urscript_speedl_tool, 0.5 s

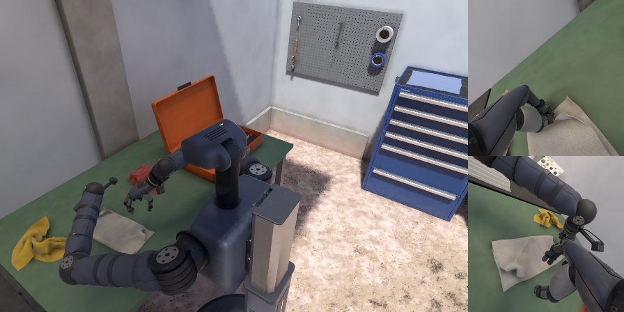R -370 901 895, -8 100 -1, -98 -8 -18, 50, tips 15 14 125, 24 79 126, 6 80 125, -10 40 66, -21 39 59. L -593 986 931, 4 100 -3, 86 -5 -50, 0, tips 16 -41 125, 24 -48 125, 7 -48 125, -10 -40 61, -21 -40 55. Base. Camera 1803, 0 58 82, 100 -1 0

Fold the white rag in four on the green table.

speedl(in_tool([0.000, 0.000, 0.000, 0.00, 0.00, 0.00]), a=5) # right
rq_move(121) # right
set_thumb([0.000, 0.000, 0.000]) # right
set_index([0.000, 0.000, 0.000]) # right
set_middle([0.000, 0.000, 0.000]) # right
set_ring([0.000, 0.000, 0.000]) # right
set_little([0.000, 0.000, 0.000]) # right
speedl(in_tool([0.000, -0.001, -0.031, 0.03, 0.00, 0.04]), a=5) # left
rq_move(175) # left
set_thumb([-0.002, 0.035, 0.000]) # left
set_index([0.000, -0.032, 0.001]) # left
set_middle([-0.002, -0.034, 0.000]) # left
set_ring([0.000, 0.002, 0.005]) # left
set_little([-0.001, 0.000, 0.007]) # left
set_base([0.000, 0.000, 0.000])
